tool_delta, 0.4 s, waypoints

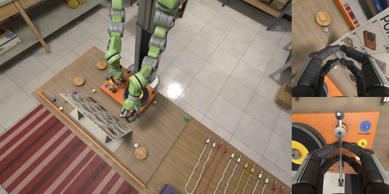R -105 976 574, 6 100 -6, -79 8 61, 2, tips 19 -8 146, 18 10 146, -18 10 146, -18 -9 145. L -16 879 274, -16 87 -47, -92 -30 -25, 0, tips 18 7 146, 18 -6 146, -18 -6 146, -18 7 146. Base. Camera 1114, 9 90 43, 100 -10 0

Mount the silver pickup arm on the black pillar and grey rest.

R500501504500500500498t500513494i500477488m500479489r500516493 L500500500500500500501t500497499i500503498m500503498r500496498 B500500500
